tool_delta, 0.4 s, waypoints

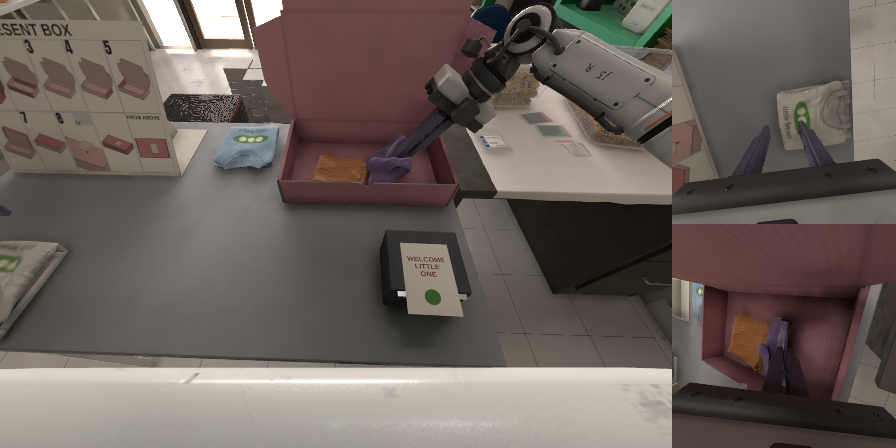R 157 355 448, -51 86 6, 86 51 -1, 6. L -591 330 230, 1 100 0, -5 0 -100, 51. Base. Head 0 55. Camera 1221, 0 82 57, 100 0 0

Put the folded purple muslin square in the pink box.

R499531509504500500498 L500500500 B500500500
